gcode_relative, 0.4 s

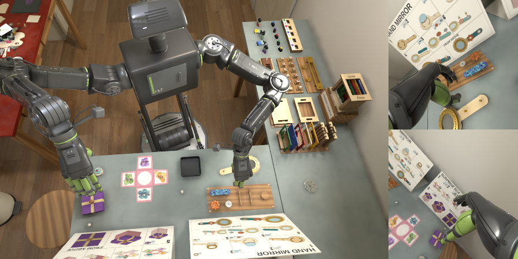R 411 -338 1221, -1 1 -100, 100 -5 -1, 96, tips 15 -12 123, 21 106 124, 4 106 125, -13 107 122, -28 104 102. L 527 137 880, -1 0 -100, -97 24 1, 37, tips 15 -21 124, 23 -73 125, 6 -73 126, -10 -40 66, -21 -39 60. Base. Camera 711 -146 1940, -40 17 -90, 38 92 1

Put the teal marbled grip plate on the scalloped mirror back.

T1 G91 G1 X-0.4 Y-0.9 Z-0.1
T2 G91 G1 X21.2 Y-63.2 Z-10.9 A0.2 B-0.4 C-3.3 S37.3
